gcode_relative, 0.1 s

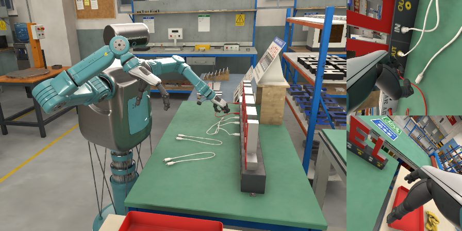R 416 -355 371, 0 0 -100, 100 0 0, 96, tips 15 -12 123, 21 106 124, 4 106 125. L 461 495 54, 6 51 -86, -99 11 0, 11, tips 17 -29 107, 18 -66 108, 7 -43 74. Base. Camera 876 -1179 675, -39 85 -35, 91 41 -3

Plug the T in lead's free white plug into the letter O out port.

T2 G91 G1 X-0.8 Y0.8 Z-0.5 A0.0 B0.0 C0.0 S11.1
